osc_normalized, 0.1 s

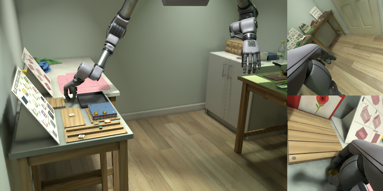R 147 -653 11, 0 -1 -100, -26 -96 1, 13, tips 15 33 124, 22 60 126, 5 61 125, -11 40 59, -27 38 53. L 217 314 266, 0 0 -100, -100 0 0, 96, tips 15 12 123, 26 -105 124, 5 -106 125, -16 -106 122, -40 -102 103. Base. Camera 1615 54 595, -93 -16 -33, -17 98 0

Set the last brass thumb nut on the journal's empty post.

[0.001, 0.001, 0.017, 0.000, 0.000, 0.000, 1.00, 0.000, 0.000, 0.000, 0.000, 0.000, 0.000, 0.000, 0.000, 0.000, 0.000, 0.004, -0.007, -0.001, 0.004, -0.007, 0.000, 0.000, 0.000, 0.000, 0.000, 0.000, -1.00, 0.000, 0.000, 0.000, 0.000, 0.000, 0.000, 0.000, 0.000, 0.000, 0.000, 0.000, 0.000, 0.000, 0.000, 0.000, 0.000, 0.000, 0.000]
